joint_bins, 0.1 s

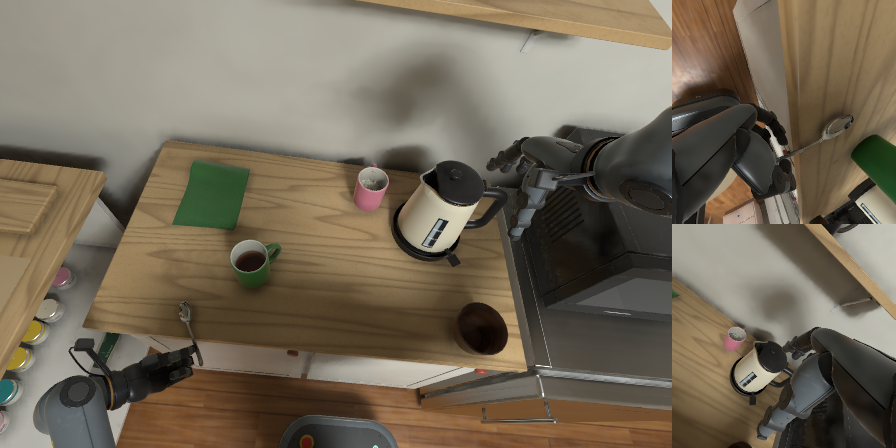R joints 85 65 -38 108 -103 104 -124, 504 -96 388, 0 0 -100, 100 0 0, 96, tips 17 -13 122, 29 106 123, 6 107 125, -18 107 121. L joints -33 16 39 117 89 -94 90, 315 392 -8, 50 -87 2, -10 -3 99, 10, tips 17 -28 108, 25 -64 110, 6 -45 72, -13 -40 65. Torso joints 663. Camera 194 178 767, 51 -6 -86, 7 -99 11

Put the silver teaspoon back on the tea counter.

128 128 128 128 128 128 128 255 128 128 128 128 128 128 128 128 128 128 128 128 128 129 129 126 129 127 127 24 128 128 128 128 128 128 128 128 128 128 128 128 128
